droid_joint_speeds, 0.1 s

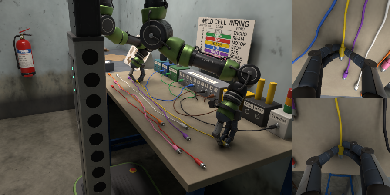R joints 45 -1 76 -33 -99 -56, 261 -488 15, 0 0 -100, 98 21 0, 7, tips 0 -13 143, 12 10 145, -12 11 145. L joints 18 -17 92 -12 -113 -19, 242 297 15, 0 0 -100, -100 -1 0, 8, tips 0 15 143, 12 -10 145, -12 -10 145. Torso joints 813. Base. Camera -262 -988 436, 38 85 -37, 92 -40 2

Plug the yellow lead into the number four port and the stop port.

[-0.04, -0.12, 0.52, -0.03, -0.36, -0.19, 1.00, 0.000, 0.000, 0.000, 0.000, 0.000, 0.000, 0.000, 0.000, 0.000, 0.06, -0.30, 0.68, 0.01, 0.02, -0.18, 1.00, 0.000, 0.000, 0.000, 0.000, 0.000, 0.000, 0.000, 0.000, 0.000, 0.002, 0.000, 0.000, 0.00]
